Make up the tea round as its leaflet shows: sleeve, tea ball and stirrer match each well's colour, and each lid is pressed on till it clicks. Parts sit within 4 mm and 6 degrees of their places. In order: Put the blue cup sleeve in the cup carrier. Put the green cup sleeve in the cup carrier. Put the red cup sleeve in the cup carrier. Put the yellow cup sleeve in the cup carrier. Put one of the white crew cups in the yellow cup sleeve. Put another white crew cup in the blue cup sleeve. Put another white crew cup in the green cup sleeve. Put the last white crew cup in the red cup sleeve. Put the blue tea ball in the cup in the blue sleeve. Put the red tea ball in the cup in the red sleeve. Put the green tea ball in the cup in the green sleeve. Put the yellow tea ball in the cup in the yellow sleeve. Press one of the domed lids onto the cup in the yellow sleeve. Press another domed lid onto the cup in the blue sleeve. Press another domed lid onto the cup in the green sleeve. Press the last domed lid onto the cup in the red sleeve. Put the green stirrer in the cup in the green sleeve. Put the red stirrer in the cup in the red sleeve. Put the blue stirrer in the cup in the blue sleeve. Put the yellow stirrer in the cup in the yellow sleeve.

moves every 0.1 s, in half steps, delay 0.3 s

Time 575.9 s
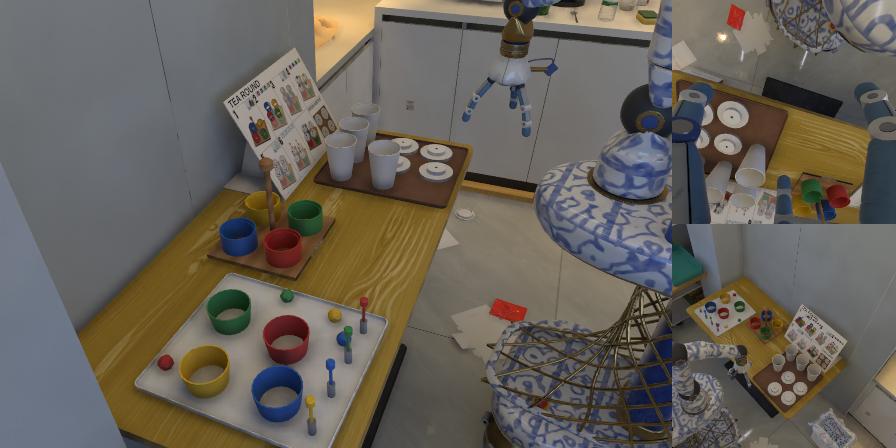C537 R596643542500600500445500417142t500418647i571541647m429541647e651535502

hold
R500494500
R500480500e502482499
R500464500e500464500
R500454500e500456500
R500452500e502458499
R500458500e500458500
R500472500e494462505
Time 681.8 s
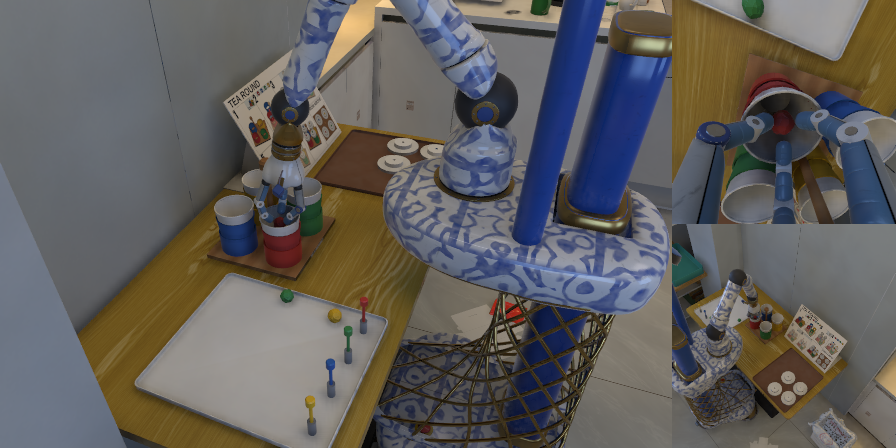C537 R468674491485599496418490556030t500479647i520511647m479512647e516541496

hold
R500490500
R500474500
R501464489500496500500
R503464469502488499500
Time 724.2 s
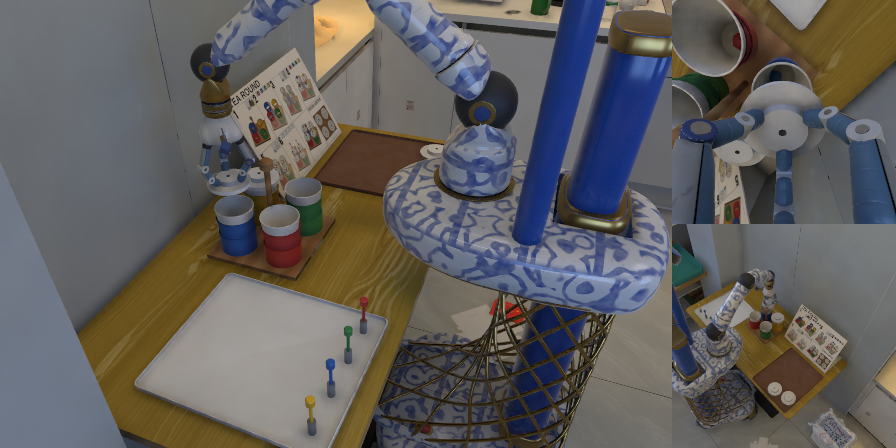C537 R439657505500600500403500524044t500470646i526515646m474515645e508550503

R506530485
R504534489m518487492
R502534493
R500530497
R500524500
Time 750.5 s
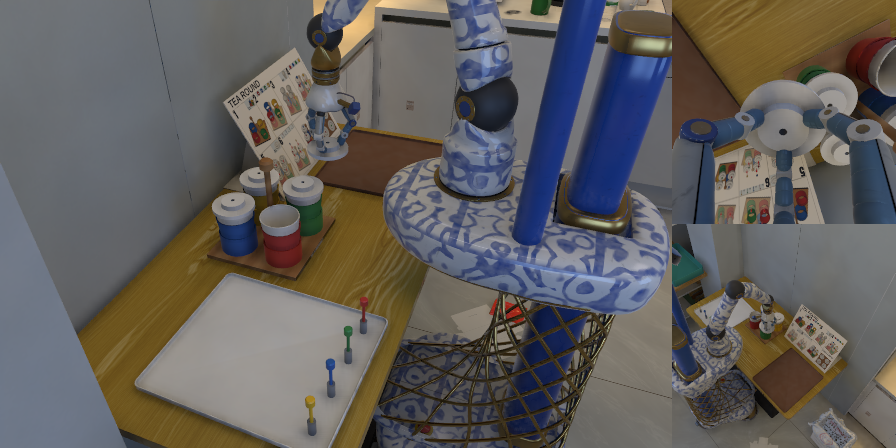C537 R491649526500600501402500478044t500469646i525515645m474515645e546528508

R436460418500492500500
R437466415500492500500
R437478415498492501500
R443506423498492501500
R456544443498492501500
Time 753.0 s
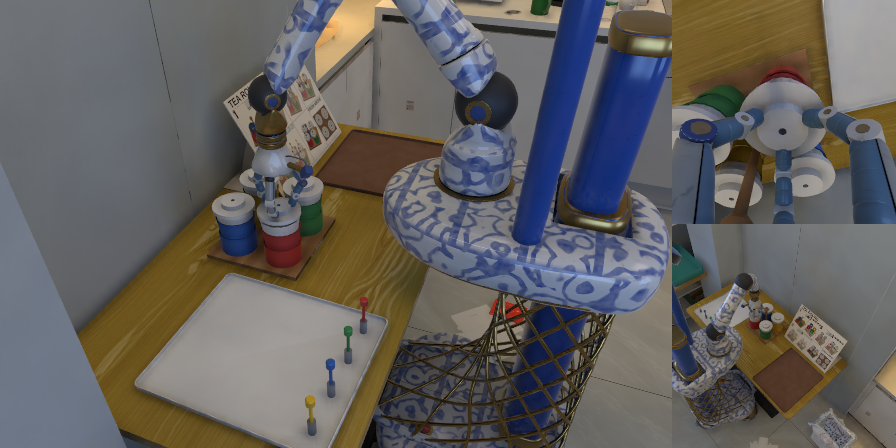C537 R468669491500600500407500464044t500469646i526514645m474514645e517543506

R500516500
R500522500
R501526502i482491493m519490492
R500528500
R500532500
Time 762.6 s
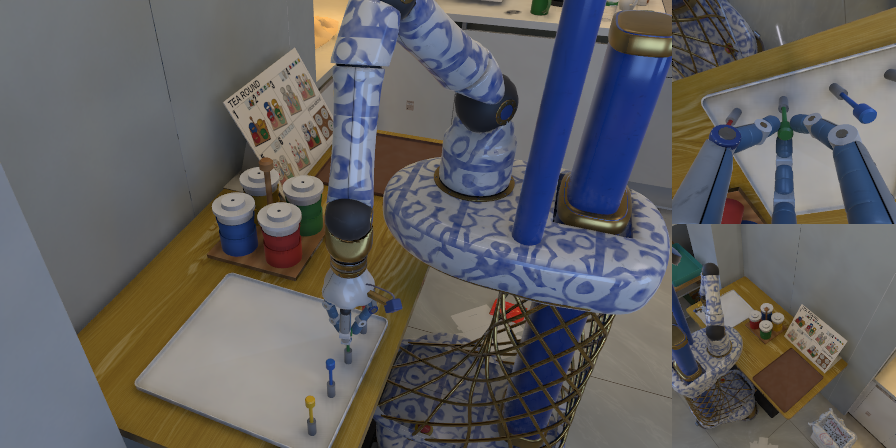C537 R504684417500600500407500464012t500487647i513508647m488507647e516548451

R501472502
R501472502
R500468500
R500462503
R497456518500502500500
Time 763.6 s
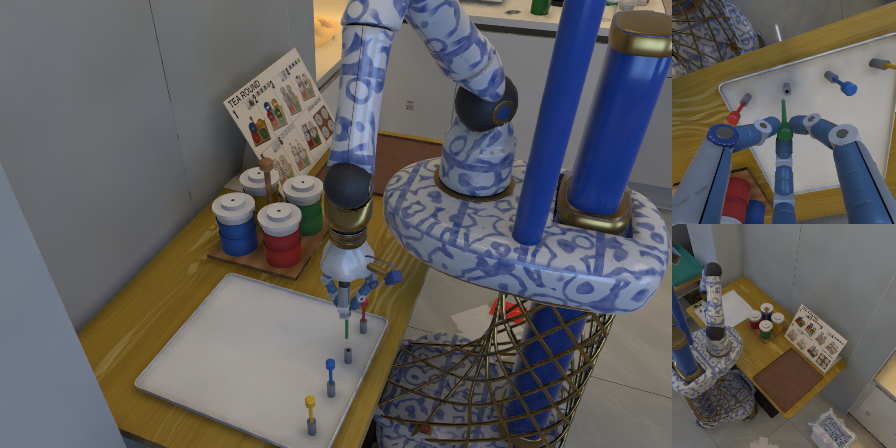C537 R503669423499600500406499465011t500487646i512507646m489506646e523537465

R476462601502512499500
R476462601500512500500
R476464604500514500500
R477466603502514499500
R477466603502514499500
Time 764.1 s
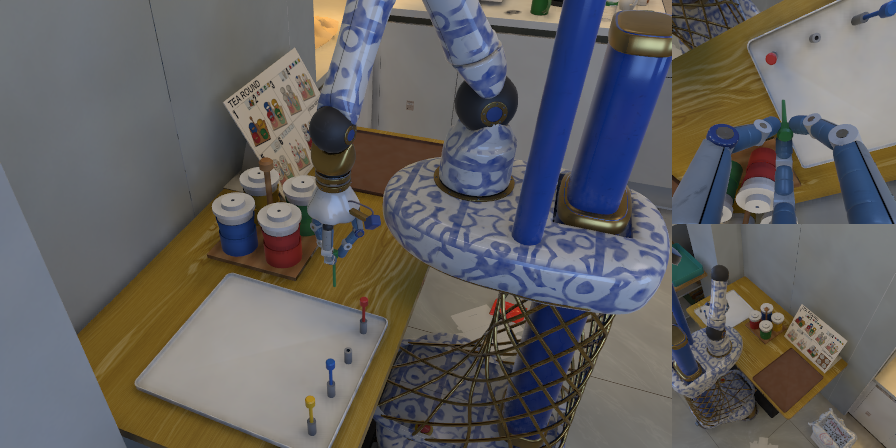C537 R497659448500600500403500475010t500487646i512507646m489506646e533529482

R476466604503514500500
R477468606503514500500
R477470606502514499500
R476470607502514499500
R476472607503514500500
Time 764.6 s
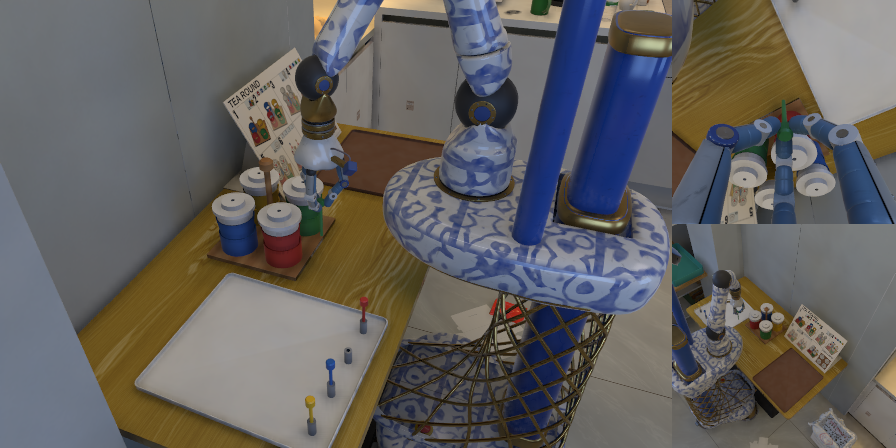C537 R490650476500600499401500488010t500487646i512507646m489506646e543526491

R477476603503512500500
R478482597503510500500
R481492588503510500500
R483500575502508499500
R487508557500506500500
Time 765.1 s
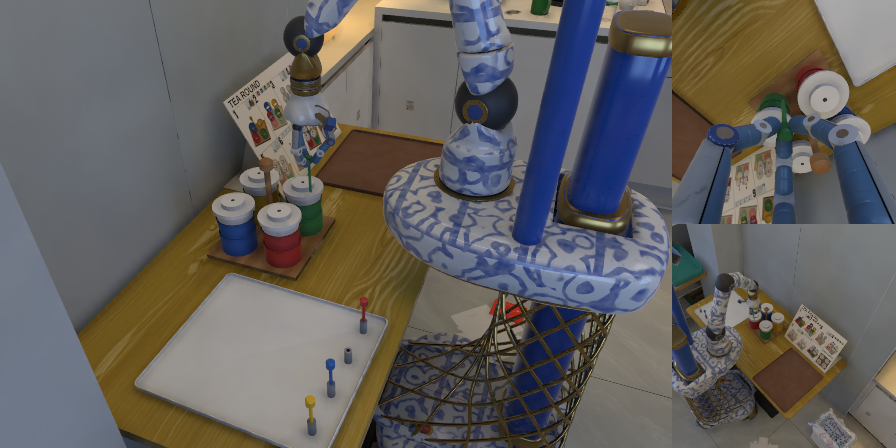C537 R484642504500600499400500500010t500487646i512507646m489506646e544526498

R490518539501504502500e485512530
R495520522
hold
hold
hold
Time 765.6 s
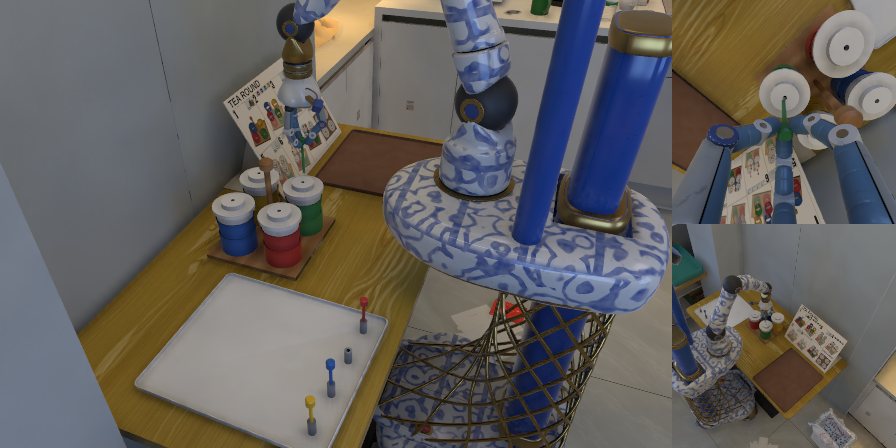C537 R480645520500600499400500506010t500487646i512507646m489506646e540529505

hold
R498508494
R495516491
R497518493
R499514498
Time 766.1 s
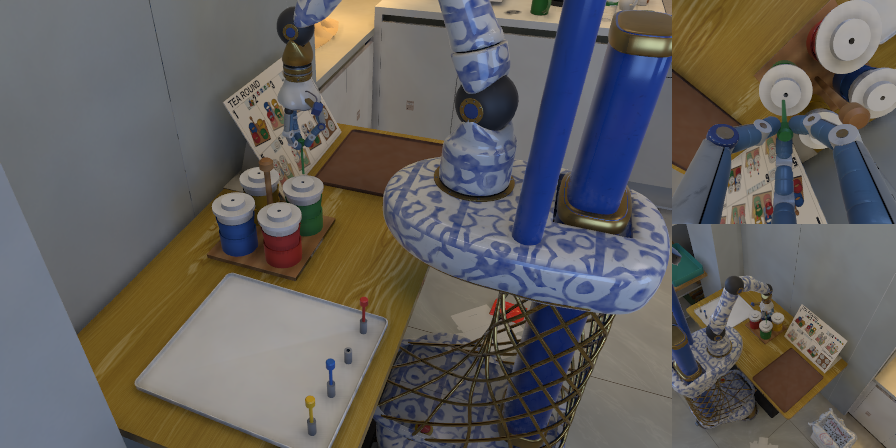C537 R480645520500600500400500506010t500487646i512507646m489506646e540530505

R500512500
R500512500
R500512500
R500512500
hold
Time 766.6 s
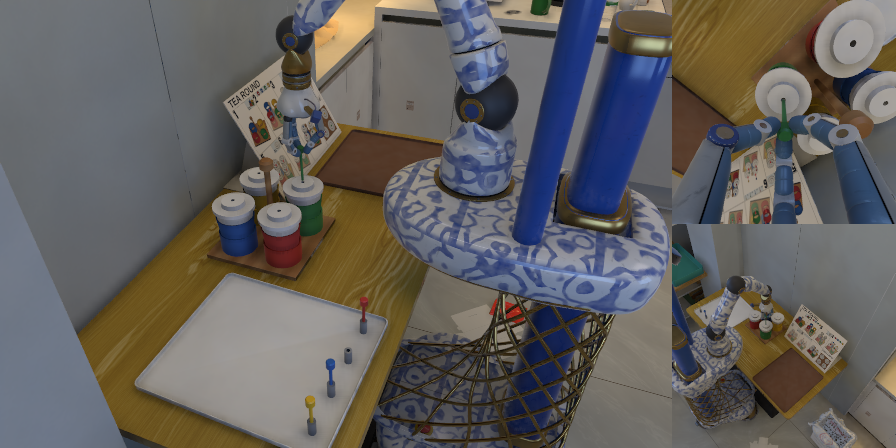C537 R479650519500600500400500506010t500487646i512507646m489506646e537531507

hold
hold
R501514502
R501530502
R500542500
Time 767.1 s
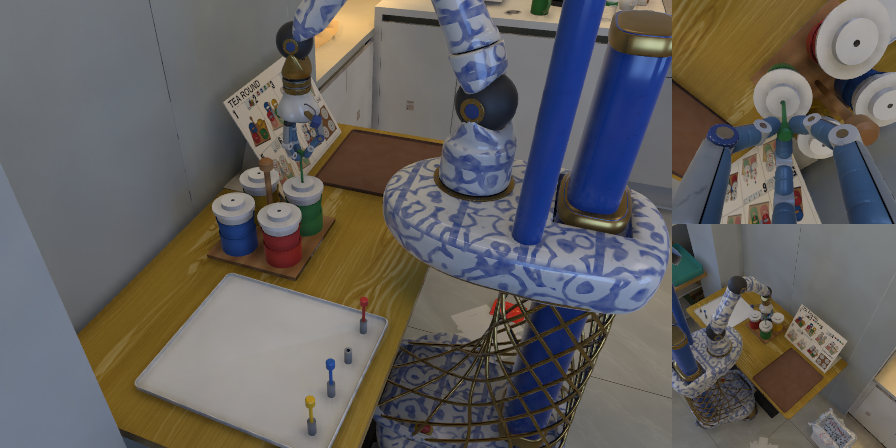C537 R479652519500600500400500506010t500487646i512507646m489506646e536531507

R500546500
R501548502
R501546502
R500538500
R500526500
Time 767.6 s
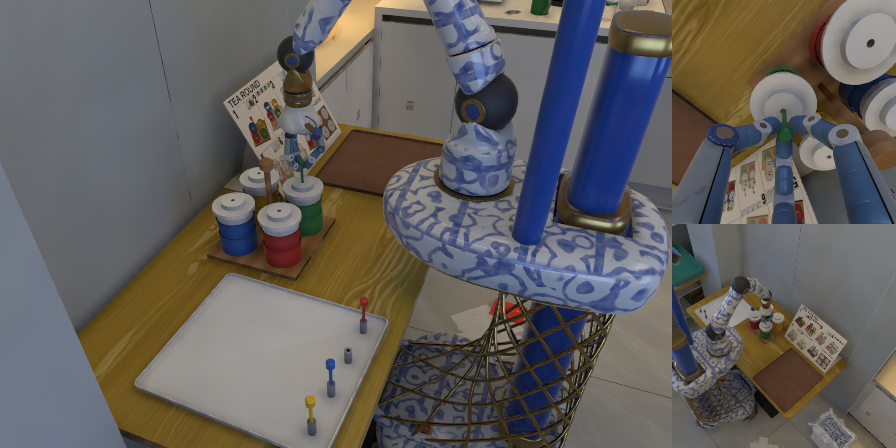C537 R479661519500600500400500506010t500487646i512507646m489506646e530536511

R500514500
hold
hold
hold
Rt500506497i491496495m507495496
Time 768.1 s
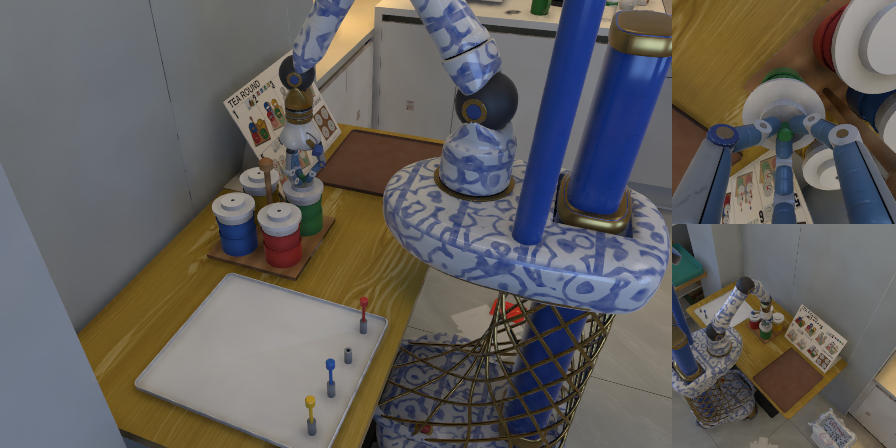C537 R479668519499600500400499506010t500487646i512507646m489506646e526539512

Rt500499500i499500500m501500500
Ri501500500m499500500
Rt500498500i501501500m499501500
Rt500498500i502501500m498501500
Rt500497500i503502500m497502500
Rt500495500i504503500m495503500
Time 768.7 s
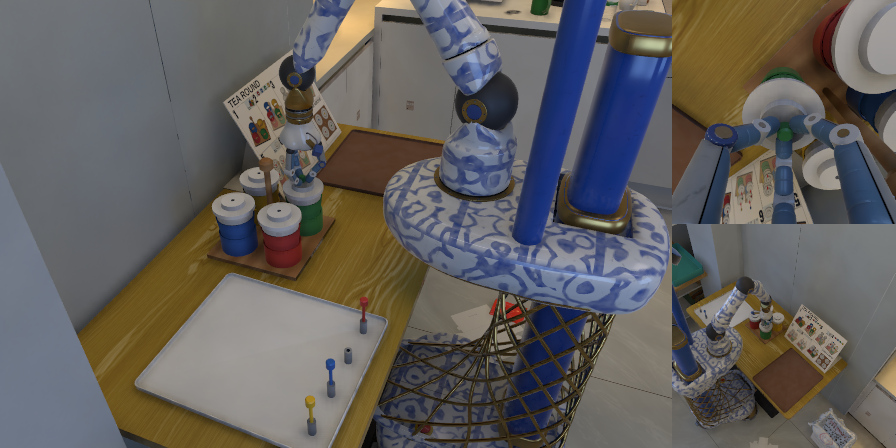C537 R479668519499600500400499506013t500486646i514508646m488507646e526539512

Rt500495501i505503501
Rt500495501m495503501
Rt500495502
R500492500i504503502
R500474500m498502502
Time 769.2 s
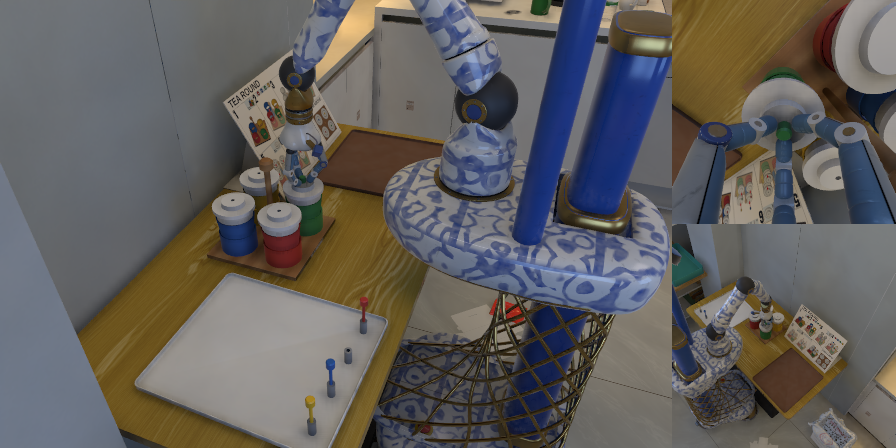C537 R479668519499600500400499506020t500483645i516509645m485509645e526539512

R502464486t500499501i500501501m499501501
R501464460t500501500i498499500
R501474435m501499500
R501488412
R504498399
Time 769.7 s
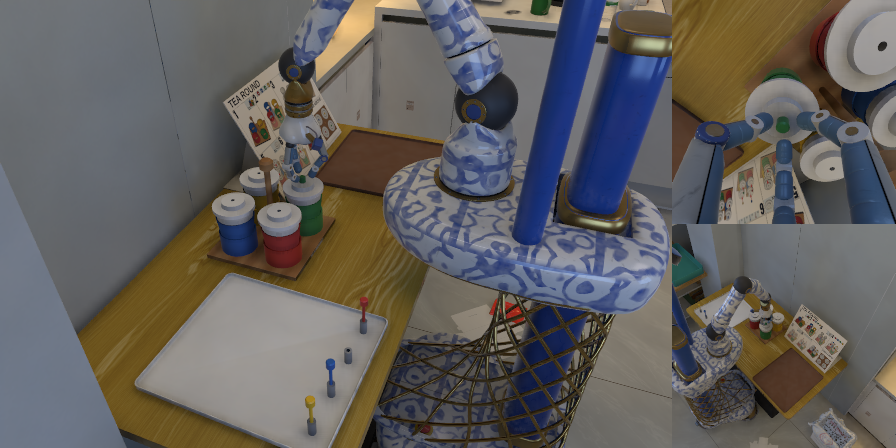C537 R480662516499600500400499506027t500479647i519511647m482511647e530535509

R503502392
R509506390
R515508391
R522508393
R531506395
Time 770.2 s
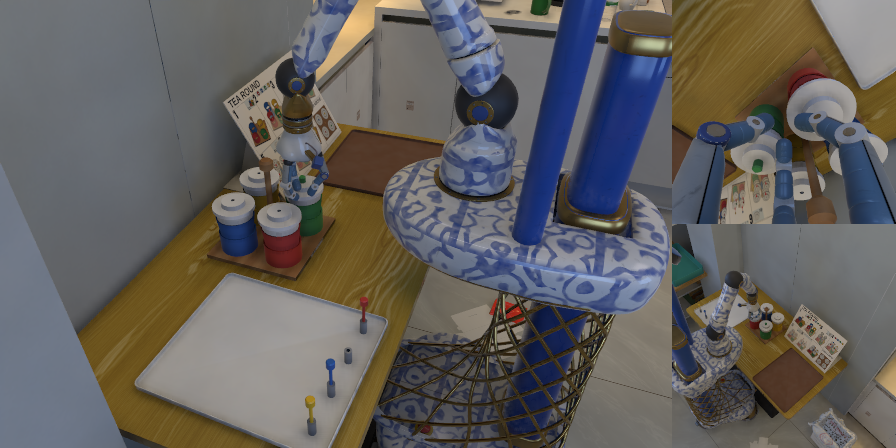C537 R481661489500600501400500506024t500480647i518511647m483510647e528533496

R541506398
R551508400497500500500
R557510405
R563510409
R565514415m499500500
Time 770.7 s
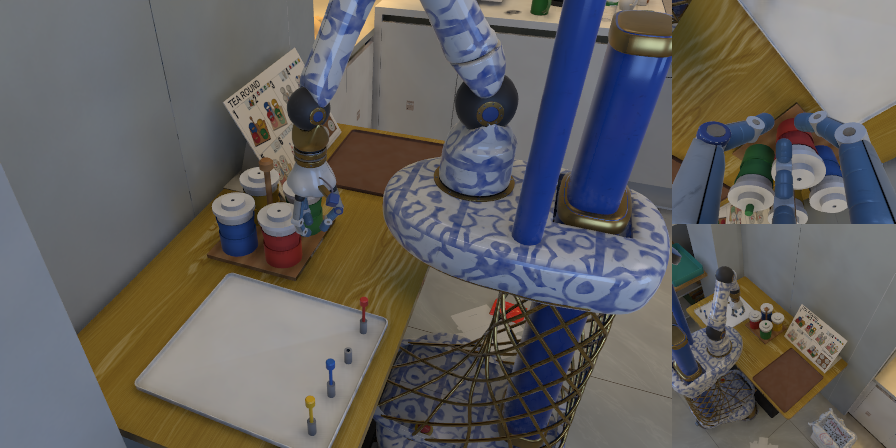C537 R491663461500600501400500506024t500480647i518511647m483510647e529531482

R561520423
R554526436
R544534452
R532536466
R521536481
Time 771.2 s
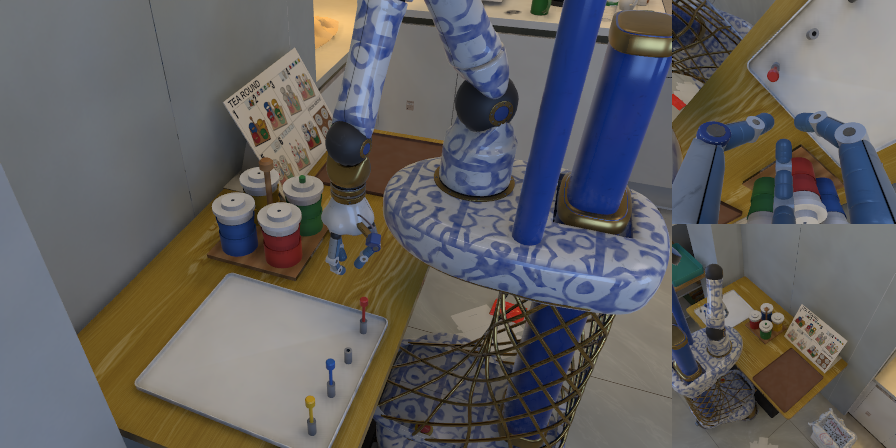C537 R507668440500600501400500506025t500480647i518511647m482510647e531532467

R511526491
R504512499
hold
hold
hold
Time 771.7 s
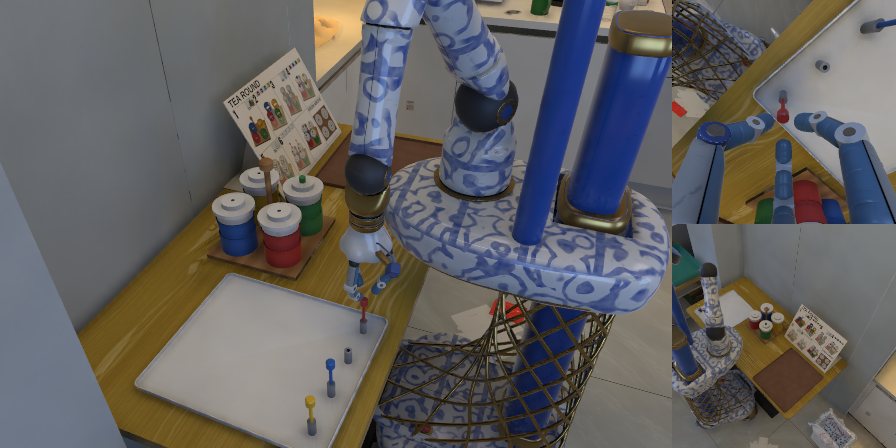C537 R512676435500600500400500506025t500480647i517511647m482510647e528536458

R498510501t500497500i502501500m498502500
R497522503
R498530501i502501500
R500530500
R500526500
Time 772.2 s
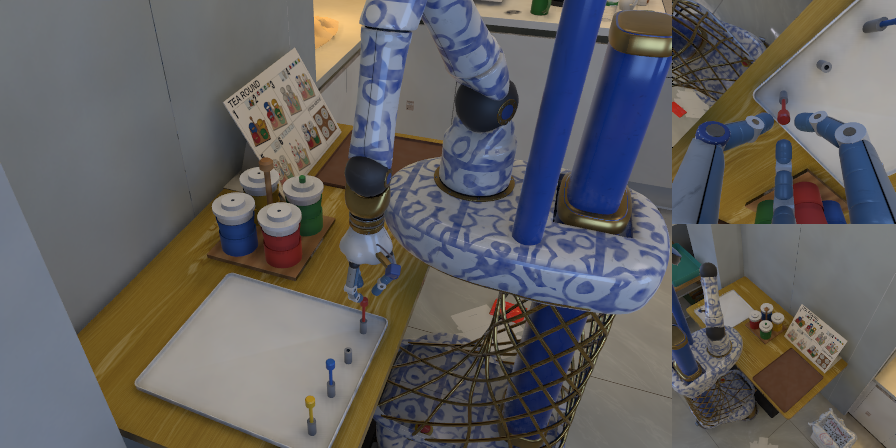C537 R512679435500600500400500506029t500477647i519511647m480511647e526538456

R498520501
R498512501
R500504500
hold
hold
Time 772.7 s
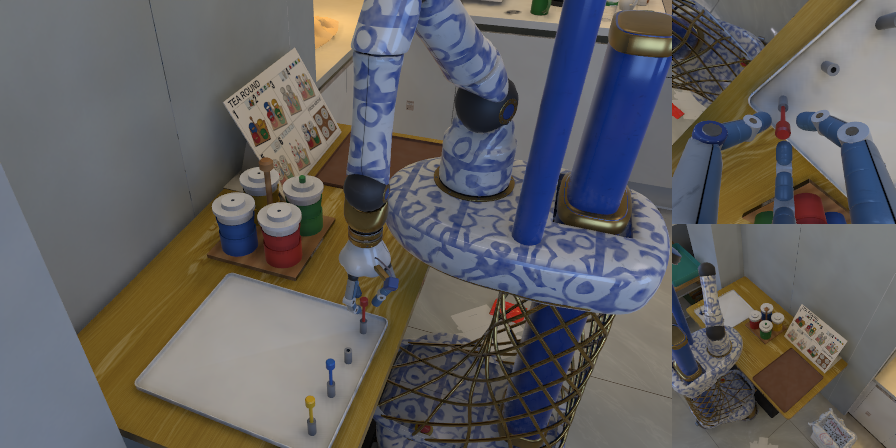C537 R512684435500600500400500506030t500477647i520512647m480512647e523543451

Rt500503500i498498500m503498500
Rt500505500i496497500m505497500
Rt500505500i496497500
Rt500505500i495497500m505497500
Rt500505500i495497500m505497500
Rt500505500i495497500m505497500
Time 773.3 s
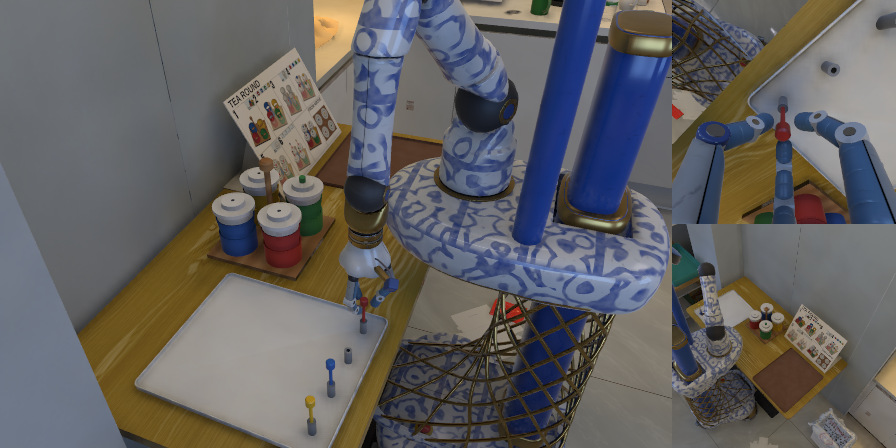C537 R512685435500600500400500506022t500481647i517509647m484510647e523543451

Rt500505500i495497500m505497500
Rt500502499i496498498m504497498
Rt500507496i490494494m510494494
Rt500511493i484491489m516491489
R500498500t500513493i483491489m517491489
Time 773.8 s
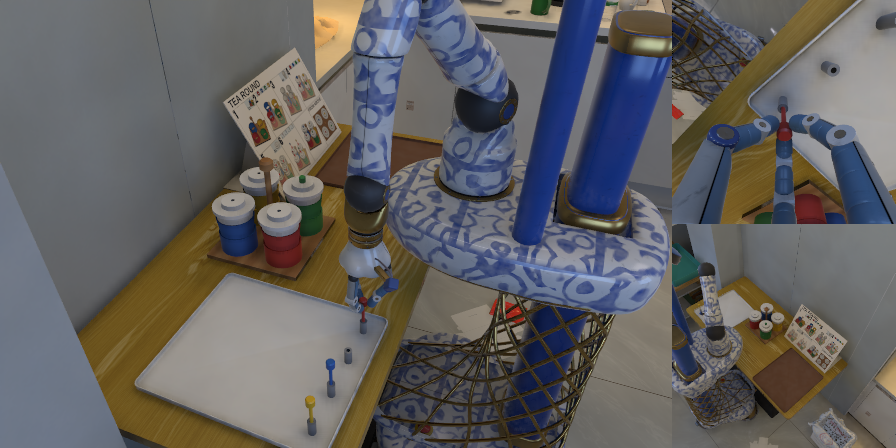C537 R512684435500600500400500506013t500486647i513507648m488507648e523542451

R500488500
R500476500
R501472502i484491490
R501472502
R500468500e514480533
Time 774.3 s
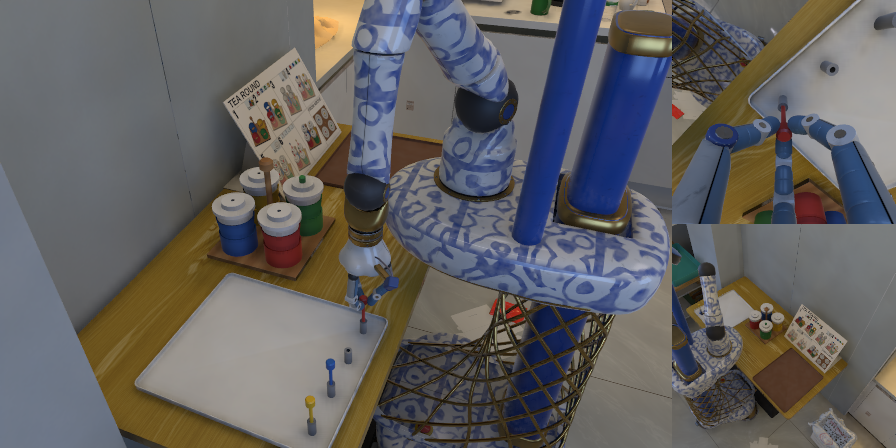C537 R512682435500600500400500506010t500487646i512506646m489506646e525541453

R498462501e516476539
R490456513500498500500e516474549
R480454529500496500500
R465454546500492500500
R455452556502490499500
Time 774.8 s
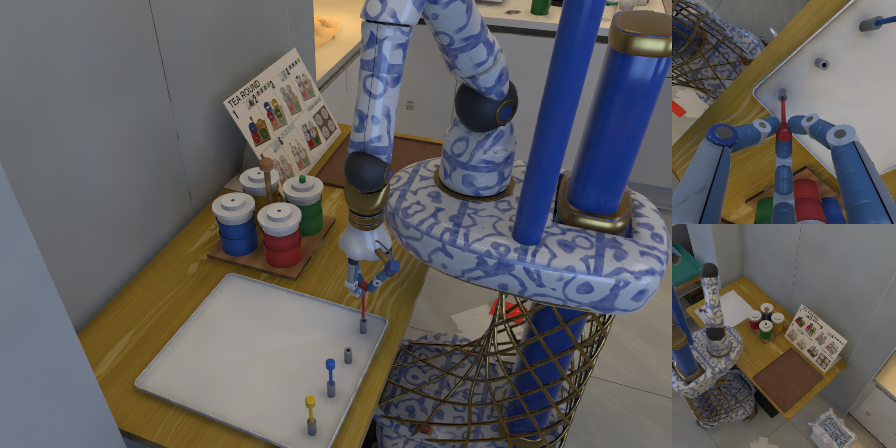C537 R511672436499600500400499506010t500487646i512506646m489506646e529534462

R449452564502488499500
R445452572500488500500
R442452575500488500500
R442454575502486499500
R442456575502484499500
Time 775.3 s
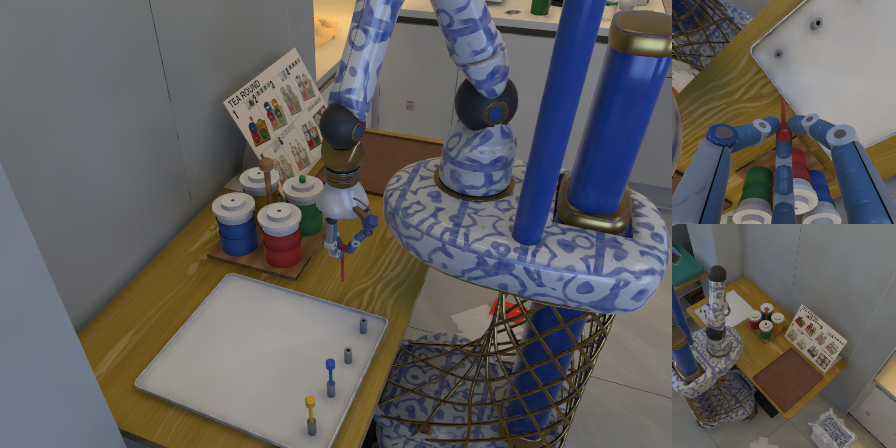C537 R499659452499600500400499496010t500487646i512506646m489506646e535529480

R441456576501484502500
R442458578501486502500
R443462576503488500500
R444468574503488500500
R447476565503488500500
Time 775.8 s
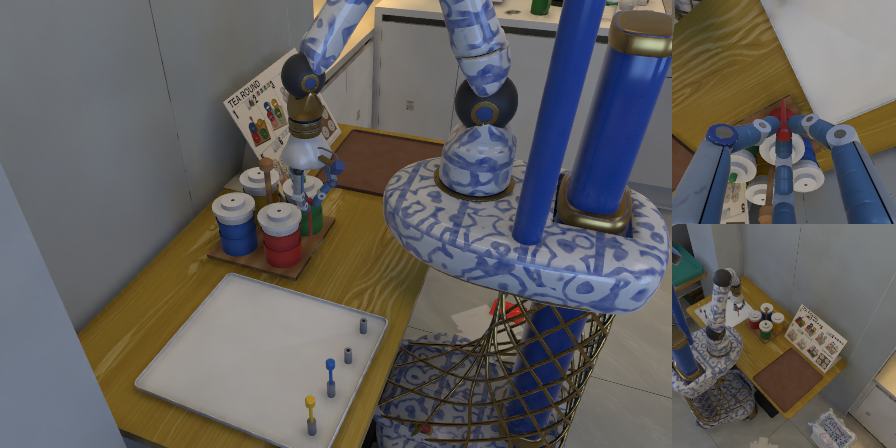C537 R481646474499600499402499482010t500487646i512506646m489506646e539527489

R454488558502492499500
R462500549500494500500
R474514534501496502500
R485522520501496502500
R493516508
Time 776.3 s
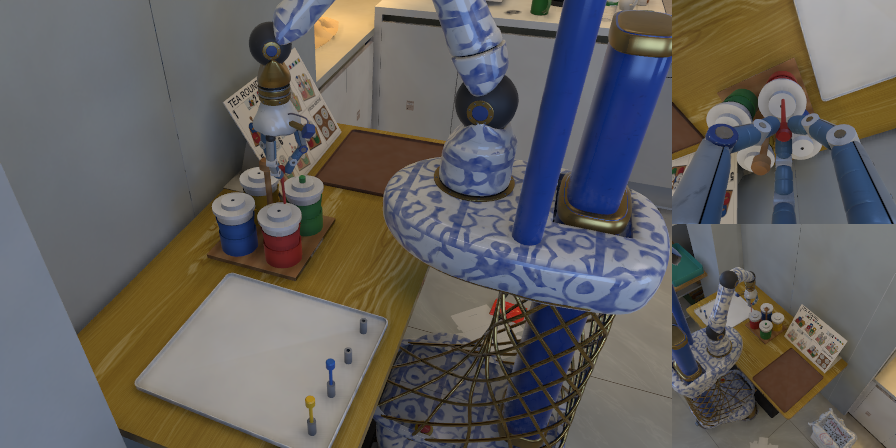C537 R470642489500600499404500474010t500487646i512506646m489506646e534530496

hold
hold
hold
R500508497
R502516496
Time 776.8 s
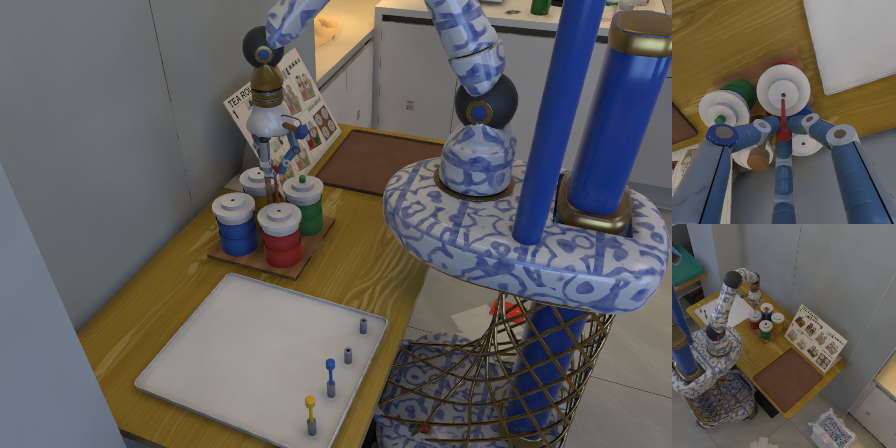C537 R467645491500600500404500472010t500487646i512506646m489506646e531532498

R503518497
R502514499
R500512500
R500512500
R500512500
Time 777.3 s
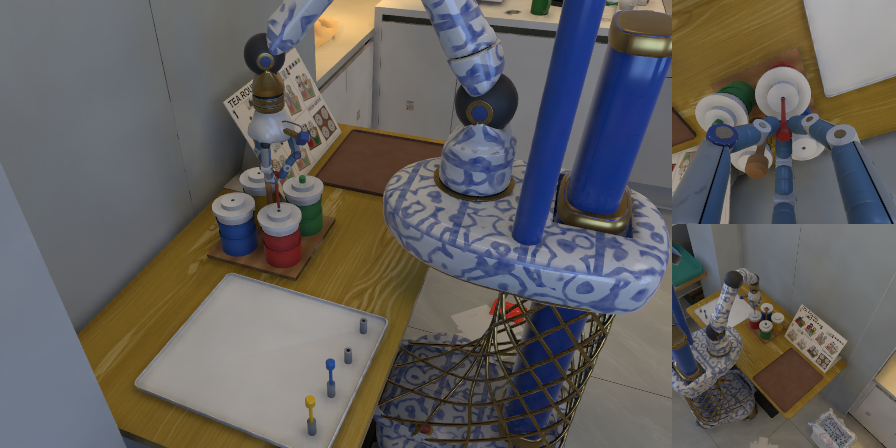C537 R468649491500600500404500472010t500487646i512506646m489506646e529533498

R500510500
R500506500
hold
hold
R500512500
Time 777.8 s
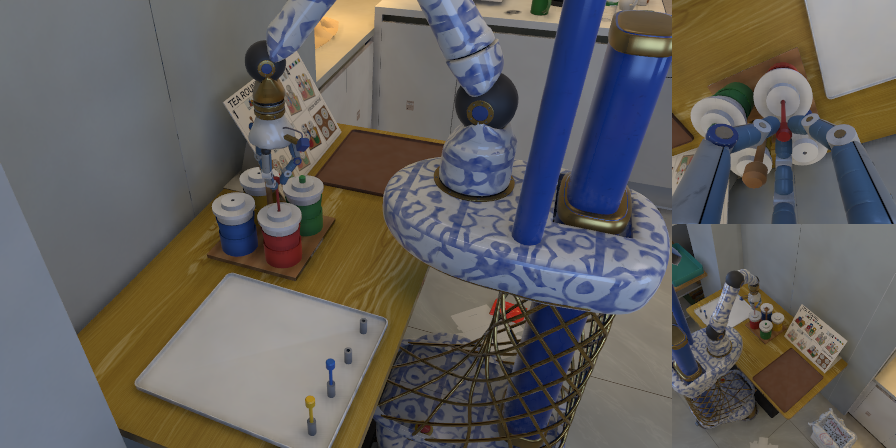C537 R468652491500600500404500472010t500487646i512506646m489506646e527534498

R500528500
R500542500
R501548502
R500550500
R500546500
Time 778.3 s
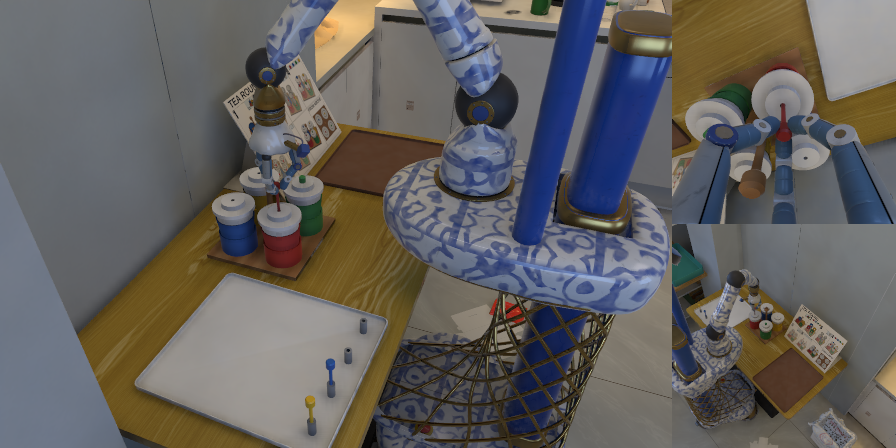C537 R468657491500600500404500472010t500487646i512506646m489506646e524536499

R500536500
R503526500
R503514500
R500506500
hold
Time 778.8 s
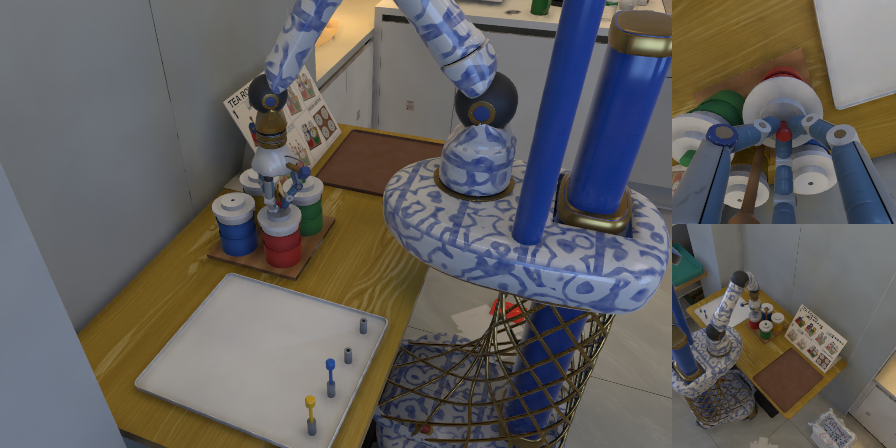C537 R468668491500600500404500472010t500487646i512506646m489506646e517541500

hold
Rt500509495i488493493m512494493
Rt500503499i496498498m504498498
Rt500499500i501500500m499500500
Rt500498500i501501500m499501500
Rt500498500i502501500m498501500
Rt500497500i502501500m498501500
Rt500494501i505503501m494503501
